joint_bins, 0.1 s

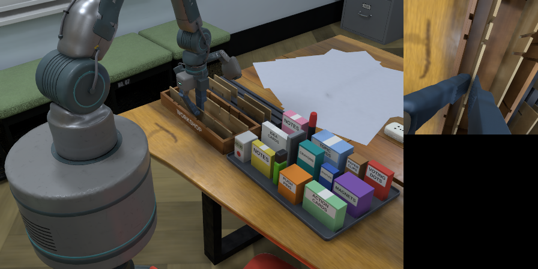R joints 6 34 129 -3 15 107, 437 -48 803, 1 -2 -100, 94 -35 2, 3. Torso joints 162. Base. Camera -513 -756 1556, 66 48 -58, 57 -82 -3

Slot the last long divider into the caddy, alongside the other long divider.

128 129 128 128 127 128 0 128 128 128 128
